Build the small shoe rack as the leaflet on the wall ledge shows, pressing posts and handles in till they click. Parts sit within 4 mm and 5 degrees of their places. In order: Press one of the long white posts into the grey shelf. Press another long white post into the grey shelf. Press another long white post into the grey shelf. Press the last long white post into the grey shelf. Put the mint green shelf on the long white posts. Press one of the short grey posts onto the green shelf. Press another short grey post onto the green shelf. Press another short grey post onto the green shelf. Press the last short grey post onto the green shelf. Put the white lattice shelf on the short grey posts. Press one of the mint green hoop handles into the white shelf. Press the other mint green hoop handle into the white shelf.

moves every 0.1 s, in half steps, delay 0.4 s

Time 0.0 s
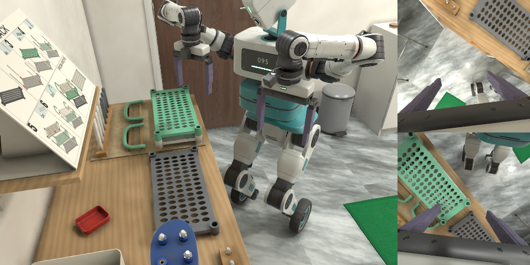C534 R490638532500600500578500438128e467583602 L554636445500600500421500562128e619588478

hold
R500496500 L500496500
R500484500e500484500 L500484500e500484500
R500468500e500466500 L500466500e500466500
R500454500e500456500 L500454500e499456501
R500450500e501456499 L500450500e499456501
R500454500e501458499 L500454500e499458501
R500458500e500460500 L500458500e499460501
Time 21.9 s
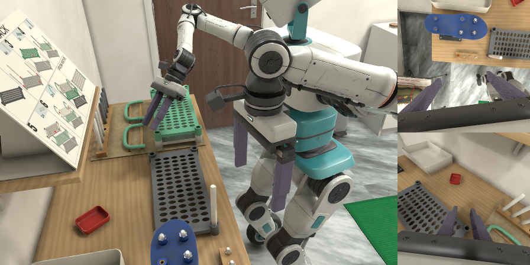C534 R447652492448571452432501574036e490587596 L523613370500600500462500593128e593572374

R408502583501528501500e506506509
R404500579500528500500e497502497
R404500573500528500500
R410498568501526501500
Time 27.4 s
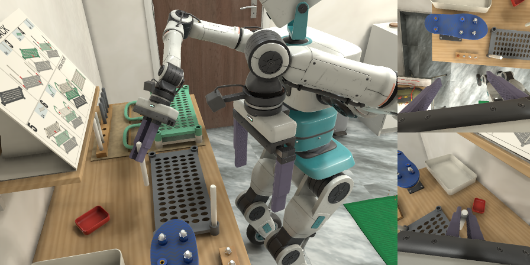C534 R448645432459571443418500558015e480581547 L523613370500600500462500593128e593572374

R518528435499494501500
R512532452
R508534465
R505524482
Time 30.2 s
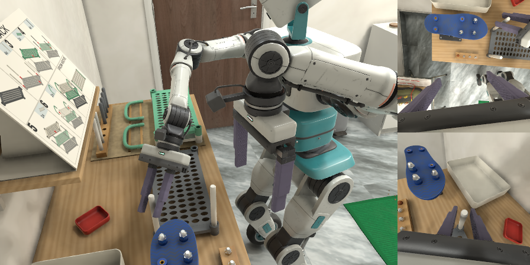C534 R459662398469571436410500544036e487597514 L523613370500600500462500593128e593572374

R522462548
R527448571
R525450587500502500500
R505464603500510500500
R482482617501518499500
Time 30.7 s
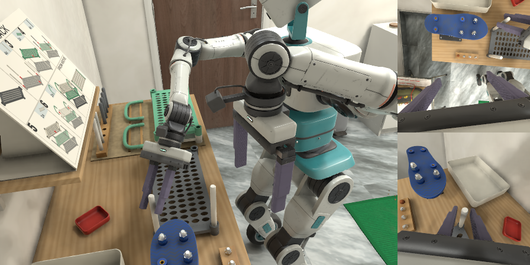C534 R460659402469571437410500544036e486595516 L523613370500600500462500593128e593572374

R467498624501522499500e487478599
R460504625501522499500e491486600
R458506627501522499500e497494600
R458506627501522501500e503498600
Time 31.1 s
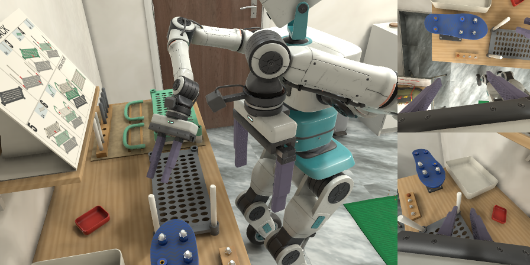C534 R463650422465570438413500549036e481584534 L523613370500600500462500593128e593572374

R458506627501522501500e510502599
R457506625501524499500e515506599
R457506625501524499500e522510598
R457506625501522499500e529510597
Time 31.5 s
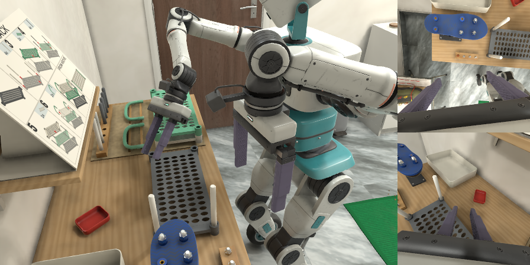C534 R455650446457571443421501561036e479581556 L523613370500600500462500593128e593572374

R453506624501524499500e532516591
R447506621503526500496e534520581
R439506615501526501500e534522567
R427504606500524500500e533518557
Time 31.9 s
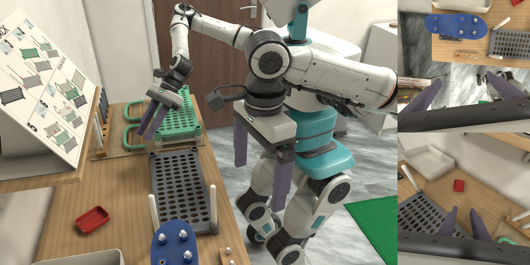C534 R445651477447570452433501575036e482583578 L523613370500600500462500593128e593572374

R414502595501524499500e521512533
R401500582500522500500e507508510
R393502568501522501500
R392500555501522501500
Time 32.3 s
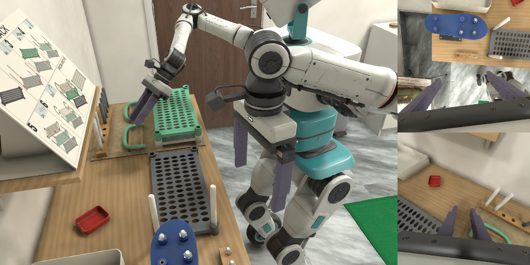C534 R432652503439570463449500586036e490587597 L523613370500600500462500593128e593572374

R413500540501518501500
R439498526500512500500
R470498512
R491498503
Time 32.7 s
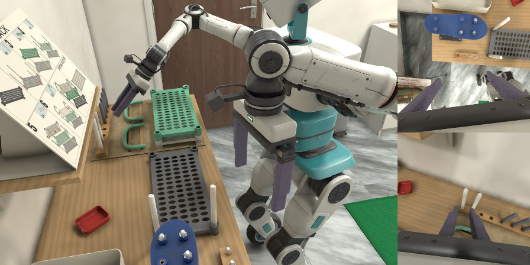C534 R410653520434571474464500593032e492589601 L523612370500600500462500593128e593572374

hold
hold
hold
hold
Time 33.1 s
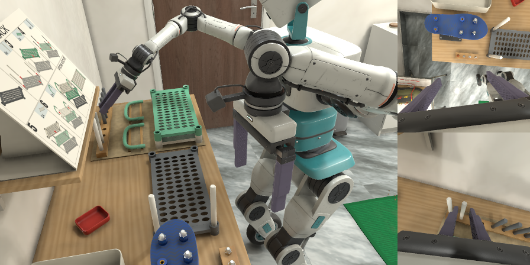C534 R399652525433571479471500596032e489589597 L523613370500600500462500593128e593572374

R483520494
R463538488e478504466
R456546487
R459542487
R466536491
R473526492
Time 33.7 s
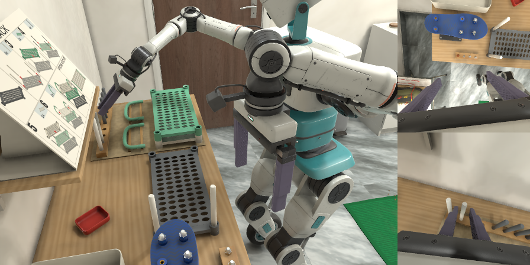C534 R396655524433571479471500596032e489590596 L523612370500600500462500593128e593572374

R486512494
hold
hold
R500500503501500501468
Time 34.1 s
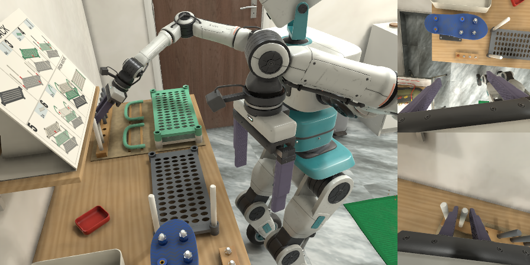C534 R388664522433571479471500596032e483593588 L523613370500600500462500593128e593572374

hold
R500500500
hold
hold
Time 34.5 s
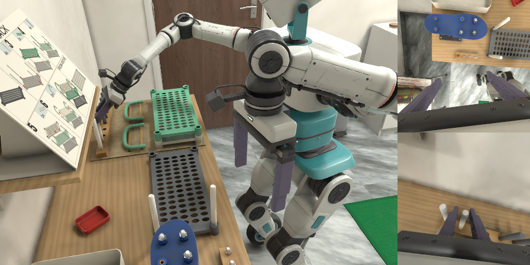C534 R387665521433571479471500596032e482594586 L523613370500600500462500593128e593572374

hold
hold
hold
R500470500
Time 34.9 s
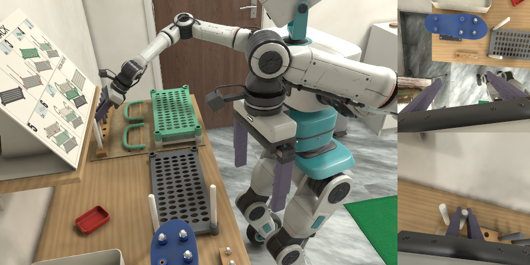C534 R387665521432571480471499596015e482594586 L523613370500600500462500593128e593572374

R503438500
R521426496499492499500
R545430492499482499500e528470540
R581444486500466500500
R611460479500452500500
R626474475500448500500
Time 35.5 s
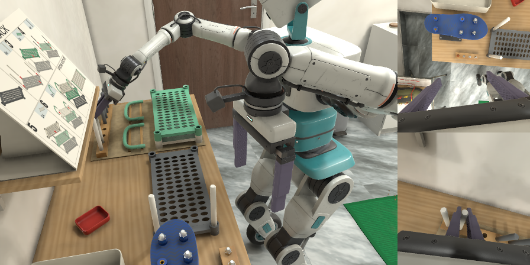C534 R387658521432571480471499596015e483591587 L523613370500600500462500593128e593572374

R631480471499448499500
R626490470500448497500
R622496468500446497500
R624504467500446497500e532520533
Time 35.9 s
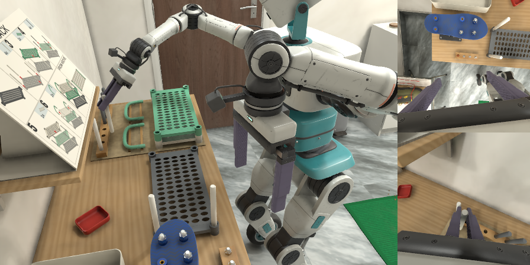C534 R404646518439571464449499586015e492588600 L523613370500600500462500593128e593572374

R628508465500444500500e526514524
R632510464500444500500
R632512464500444497500
R629516467500444497500
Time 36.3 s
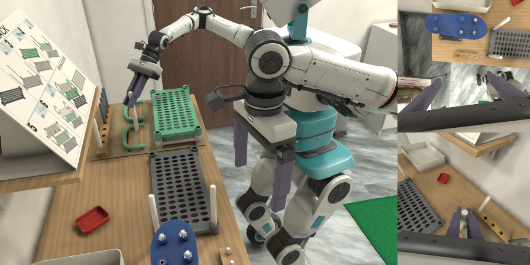C534 R431643512458571443420500560015e502594613 L523613370500600500462500593128e593572374

R621518469499448499500
R599526476500462497500
R575532480501480499500
R555538485500492500500
